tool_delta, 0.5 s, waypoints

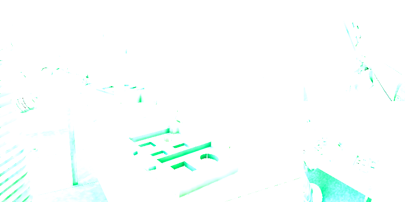R -343 412 1443, 43 85 -32, 59 1 81, 43, tips 15 7 124, 15 86 125, 6 43 74, -10 40 66, -21 39 60. Base. Camera 495, 1 31 95, 100 -2 0

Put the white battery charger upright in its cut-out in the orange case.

R476591515500500500501t500500500i500500500m500500500r500500499l500500500 B500500500
